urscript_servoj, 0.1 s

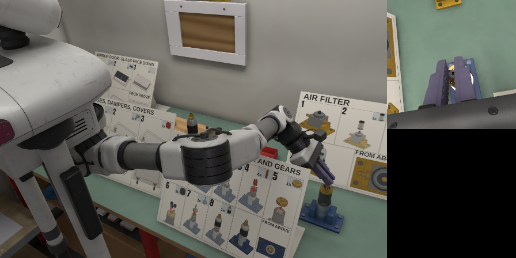R joints 84 104 -106 99 -124 80 104, 676 -474 981, 10 -71 -70, -99 -14 0, 9. Torso joints 676. Base. Camera -69 -676 1638, 61 58 -55, 65 -76 -9
servoj([1.4729, 1.8237, -1.8452, 1.7255, -2.1627, 1.3933, 1.8188])
rq_move(233)
set_torso([0.676])
set_base([0.000, 0.000, 0.0000])

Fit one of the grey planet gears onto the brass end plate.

servoj([1.4693, 1.8155, -1.8505, 1.6989, -2.1668, 1.3780, 1.8034])
rq_move(255)
